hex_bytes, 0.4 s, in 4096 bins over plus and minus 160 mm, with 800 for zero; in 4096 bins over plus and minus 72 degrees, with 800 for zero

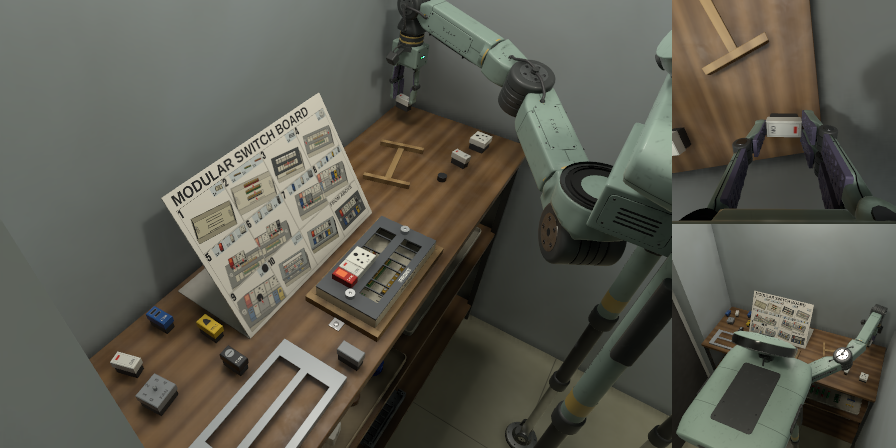R 201 667 1235, 0 100 0, -70 0 72, 44. Base. Camera 1566, 1 69 73, 100 -1 0

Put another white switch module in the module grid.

B8A5AE6EE7F97FD7DBB9B800800800
